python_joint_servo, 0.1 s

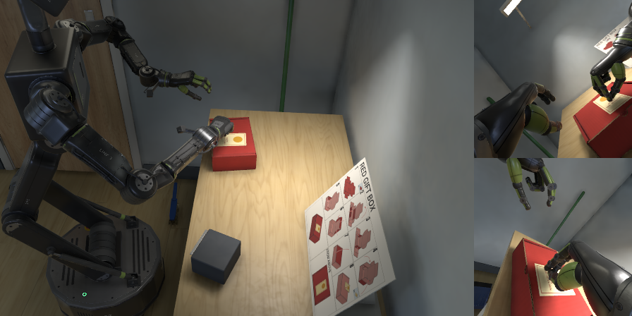R joints 44 28 -59 84 74 -28 -25, 557 9 883, 25 40 -88, 49 73 47, 0, tips 14 44 121, 25 50 126, 5 51 126, -10 43 55, -22 42 50. L joints 53 61 -89 124 -37 -49 100, 505 161 968, 71 -18 -69, -64 26 -72, 46, tips 11 -23 126, 21 -84 125, 4 -85 125, -10 -40 66, -21 -39 60. Torso joints 459. Base. Camera 348 -1225 1888, 16 73 -67, 98 -20 2
right.servo_j([0.770, 0.481, -1.026, 1.468, 1.285, -0.487, -0.444])
right.gripper.move(0.000)
right.move_thumb(0.014, 0.044, 0.121)
right.move_index(0.025, 0.050, 0.126)
right.move_middle(0.005, 0.051, 0.126)
right.move_ring(-0.010, 0.043, 0.055)
right.move_little(-0.022, 0.042, 0.050)
left.servo_j([0.929, 1.067, -1.545, 2.158, -0.654, -0.852, 1.749])
left.gripper.move(0.046)
left.move_thumb(0.011, -0.023, 0.126)
left.move_index(0.021, -0.084, 0.125)
left.move_middle(0.004, -0.085, 0.125)
left.move_ring(-0.010, -0.040, 0.066)
left.move_little(-0.021, -0.039, 0.060)
torso.move(0.459)
base.move(0.000, 0.000, 0.000)

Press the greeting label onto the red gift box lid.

right.servo_j([0.806, 0.515, -1.002, 1.543, 1.246, -0.548, -0.349])
right.move_thumb(0.014, 0.041, 0.121)
right.move_ring(-0.010, 0.042, 0.059)
right.move_little(-0.021, 0.041, 0.053)
left.servo_j([0.928, 1.069, -1.546, 2.161, -0.656, -0.854, 1.749])
left.move_thumb(0.012, -0.024, 0.126)
left.move_index(0.022, -0.084, 0.125)
left.move_ring(-0.010, -0.041, 0.066)
left.move_little(-0.021, -0.039, 0.059)
